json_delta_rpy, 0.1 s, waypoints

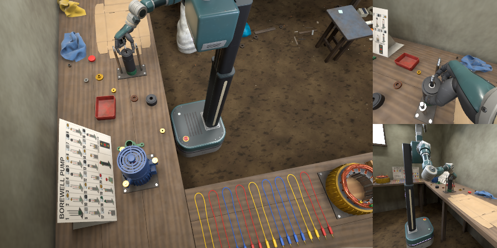R 408 -165 974, 2 50 -86, 100 -4 0, 38, tips 15 8 124, 14 76 125, 6 45 63, -10 43 56, -22 42 51. Base. Camera 348 811 2036, -13 -41 -90, -97 24 3

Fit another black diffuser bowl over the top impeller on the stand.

{"arm": {"position": {"x": 3.4, "y": 5.3, "z": -2.0}, "rotation": {"roll": -0.1, "pitch": -0.1, "yaw": 0.0}, "grip": 0.23, "thumb": {"thumb_x": 0.1, "thumb_y": 21.6, "thumb_z": -2.0}, "index": {"index_x": 2.6, "index_y": -20.9, "index_z": -4.6}, "middle": {"middle_x": 0.0, "middle_y": 0.1, "middle_z": 0.0}, "ring": {"ring_x": -0.1, "ring_y": 0.3, "ring_z": -0.2}, "little": {"little_x": 0.7, "little_y": -1.0, "little_z": 0.6}}, "base": {"forward": -0.3, "left": -0.2, "turn_left": 0.0}}
